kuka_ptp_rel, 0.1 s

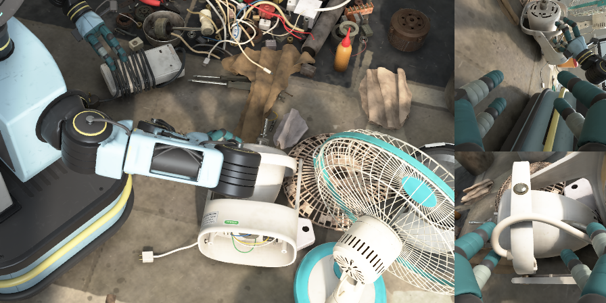R joints 78 52 -131 131 6 -101 -105, 400 -288 159, 68 -48 -56, -73 -56 -40, 98, tips 19 -45 131, 19 69 128, -19 46 131, -19 -44 131. L joints 48 67 -82 106 145 -42 61, 386 110 191, 0 -91 -41, -31 -39 87, 59, tips 18 38 131, 19 -38 131, -19 -38 131, -19 38 131. Torso joints 16. Camera -310 -932 1629, 41 38 -83, 72 -70 4

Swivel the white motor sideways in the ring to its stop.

R: PTP_REL {A1 -1.16, A2 0.28, A3 1.32, A4 -0.17, A5 -0.44, A6 -0.12, A7 -0.79}
R: GRIP(81.8)
R: SET_thumb({thumb_x 0.0, thumb_y 1.0, thumb_z 0.0})
R: SET_middle({middle_x 0.0, middle_y -1.3, middle_z 0.0})
R: SET_ring({ring_x 0.0, ring_y 1.4, ring_z 0.0})
L: PTP_REL {A1 -0.06, A2 -0.06, A3 -0.01, A4 -0.09, A5 0.02, A6 0.00, A7 -0.09}
L: GRIP(59.5)
